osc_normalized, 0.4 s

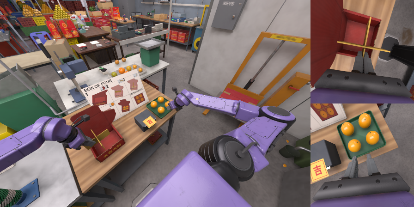R 438 -446 917, 50 -7 -87, -14 -99 0, 28. L 493 72 954, 2 -25 -97, -99 -15 2, 6. Base. Head -38 46. Camera 114 -50 1479, 54 -43 -72, -62 -79 0

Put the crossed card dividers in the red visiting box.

[0.000, 0.000, 0.000, 0.000, 0.000, 0.000, 0.40, 0.025, -0.073, -0.053, -0.003, 0.003, -0.024, 0.99, 0.000, 0.000, 0.000, 0.000, 0.000]
